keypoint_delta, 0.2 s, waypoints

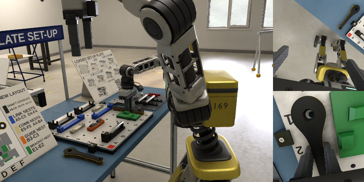R -60 503 1216, 0 100 0, -44 0 -90, 20. L -143 90 649, 0 100 0, 6 0 100, 110. Base. Camera 1403, -1 31 95, 100 4 0

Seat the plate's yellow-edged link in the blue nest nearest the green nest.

R490464500492500492507500507
